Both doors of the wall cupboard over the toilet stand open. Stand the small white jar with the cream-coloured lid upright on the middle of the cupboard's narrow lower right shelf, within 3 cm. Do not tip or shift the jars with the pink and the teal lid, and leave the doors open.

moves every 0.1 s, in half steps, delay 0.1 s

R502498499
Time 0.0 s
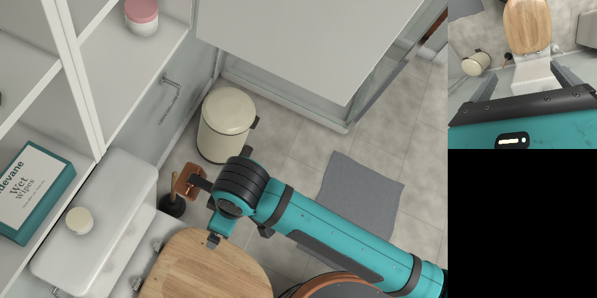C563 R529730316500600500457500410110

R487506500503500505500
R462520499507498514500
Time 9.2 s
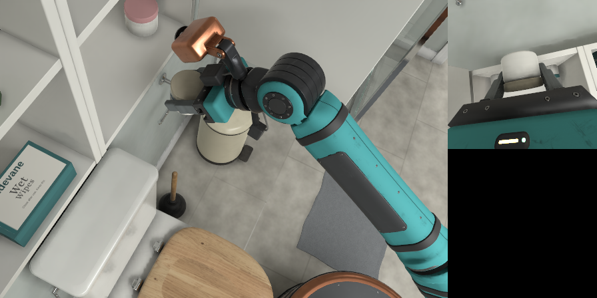C563 R499664360430563534457500410065

R493484504
hold
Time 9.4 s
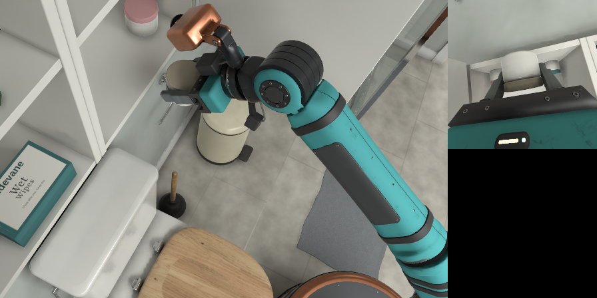C563 R497661362430563534457500410065

hold
hold
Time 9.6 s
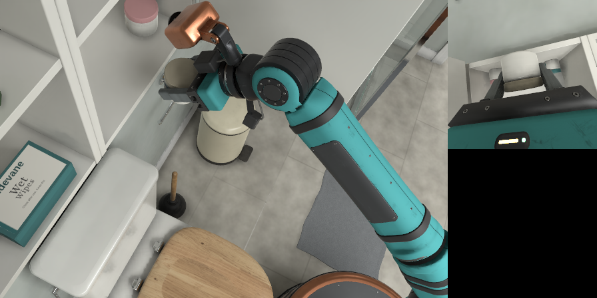C563 R497660362430562534457500410065

hold
hold
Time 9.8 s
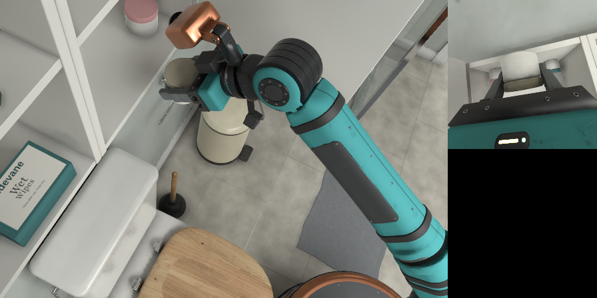C563 R497660362430562534457500410065

hold
hold
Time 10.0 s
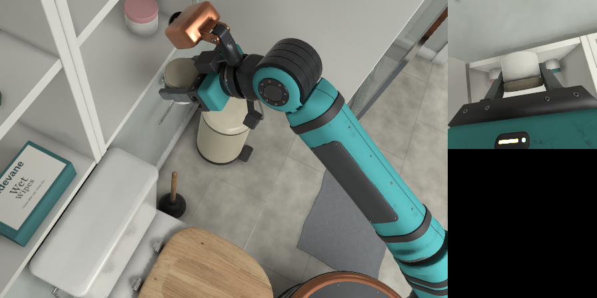C563 R497660362430562534457500410065

R500496496
hold
hold
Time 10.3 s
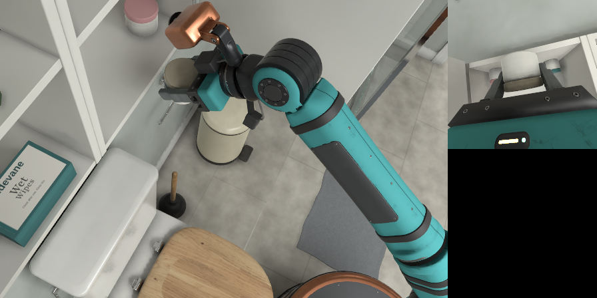C563 R497660362430562534457500410065

hold
R478498511
R453502523
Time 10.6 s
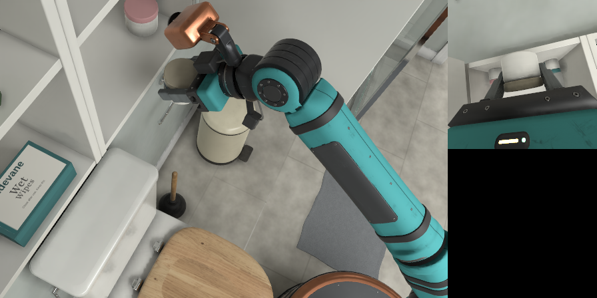C563 R497660362430562534457500410065

R425508534
R418506538
